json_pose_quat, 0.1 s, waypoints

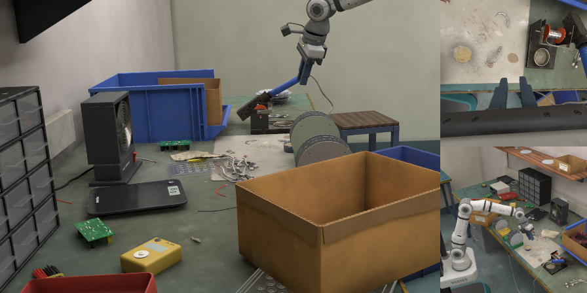R 603 -167 959, 31 -21 -93, 44 -83 33, 19. Camera 250 1390 1201, 36 -89 -27, -93 -36 -5
{"arm": {"position": [0.603, -0.167, 0.959], "rotation": [0.141, 0.949, 0.252, 0.124], "gripper": 0.019}}

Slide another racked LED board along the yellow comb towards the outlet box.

{"arm": {"position": [0.582, -0.111, 0.959], "rotation": [0.121, 0.957, 0.241, 0.105]}}
